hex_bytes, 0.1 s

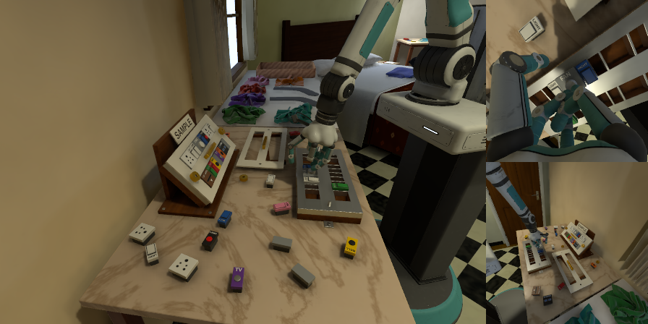R 196 427 695, -20 98 3, 97 20 -16, 42, tips 0 -57 146, -20 7 91, 9 13 147, -9 13 148, 14 4 117. Base. Camera 1294, -2 51 86, 100 5 0

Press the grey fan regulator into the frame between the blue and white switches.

7FF7EB7FC800800800B868007E780B800800800800800800800800800800800800800800800
